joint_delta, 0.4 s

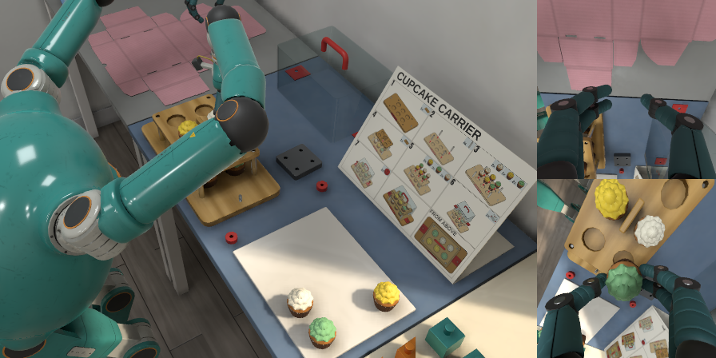R joints 145 49 -89 92 121 -90 33, 467 -23 202, 0 1 -100, 78 63 0, 42, tips 0 -34 145, 12 25 146, -12 26 146. L joints 132 67 -92 46 -74 104 7, 624 399 203, -1 0 -100, 100 0 -1, 39, tips 0 28 145, 12 -28 147, -12 -28 147. Torso joints 380. Base. Camera 27 -941 1044, 35 59 -73, 86 -52 -1

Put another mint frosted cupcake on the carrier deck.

R524339501349519498537485t500504499i500497499m500498499 L501500500499500501499500t500500500i500500500m500500500
